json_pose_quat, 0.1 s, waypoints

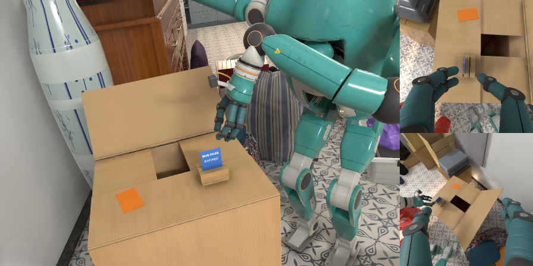R 406 -365 1229, 67 12 -73, 12 -99 -5, 126, tips 0 -75 146, 12 74 147, -12 74 147. L 544 -44 879, 40 -26 -88, -53 -85 1, 33, tips 0 28 145, 12 -22 145, -12 -22 145. Camera 1038 439 1259, -58 -66 -48, -69 71 -14
{"right": {"position": [0.406, -0.365, 1.229], "rotation": [0.048, -0.929, -0.047, -0.363], "gripper": 0.126, "thumb": [0.000, -0.075, 0.146], "index": [0.012, 0.074, 0.147], "middle": [-0.012, 0.074, 0.147]}, "left": {"position": [0.544, -0.044, 0.879], "rotation": [0.072, 0.933, -0.263, 0.234], "gripper": 0.033, "thumb": [0.000, 0.028, 0.145], "index": [0.012, -0.022, 0.145], "middle": [-0.012, -0.022, 0.145]}}

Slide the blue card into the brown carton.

{"left": {"position": [0.543, -0.045, 0.879], "rotation": [0.071, 0.933, -0.263, 0.234], "gripper": 0.027, "thumb": [0.000, 0.025, 0.144], "index": [0.012, -0.023, 0.146], "middle": [-0.012, -0.023, 0.146]}}
